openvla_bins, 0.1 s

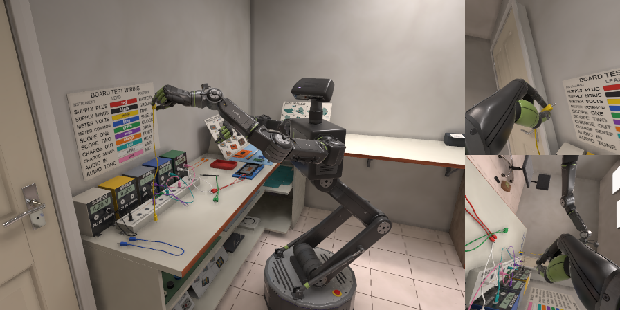R -78 -71 1583, -69 65 -32, 51 12 -85, 0, tips 14 39 123, 19 50 125, 6 44 68, -10 41 61, -22 40 55. L -288 -188 1105, -82 48 31, 56 60 58, 1, tips 16 -35 125, 16 -57 125, 7 -45 62, -10 -43 56, -22 -42 51. Base. Camera 665, -2 -95 -32

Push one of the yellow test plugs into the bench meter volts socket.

128 128 128 128 128 128 0 128 128 128 128 128 128 128 128 128 128 128 128 128 128 128 131 135 127 124 128 129 1 128 128 128 128 128 128 128 128 128 128 128 128 128 128 128 128 128 128
